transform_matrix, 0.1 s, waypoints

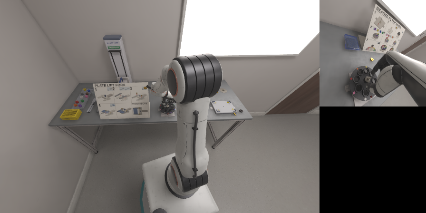R 582 -124 89, 0 -1 -100, 47 -88 1, 19, tips 20 38 176, 21 95 178, 9 63 95, -14 58 83, -32 58 76. Base. Camera 16 132 767, 62 -20 -76, -31 -95 0
matrix: 0.882 0.471 0.004 0.582 0.471 -0.882 -0.010 -0.124 -0.001 0.011 -1.000 0.089; gripper: 0.019; thumb: 0.020 0.038 0.176; index: 0.021 0.095 0.178; middle: 0.009 0.063 0.095; ring: -0.014 0.058 0.083; little: -0.032 0.058 0.076
base: 0.000 0.000 0.000

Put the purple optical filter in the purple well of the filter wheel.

matrix: 0.878 0.478 -0.001 0.573 0.478 -0.878 -0.010 -0.105 -0.006 0.008 -1.000 0.105; gripper: 0.020; thumb: 0.020 0.037 0.176; index: 0.021 0.096 0.178; middle: 0.008 0.061 0.103; ring: -0.014 0.058 0.088; little: -0.031 0.057 0.082
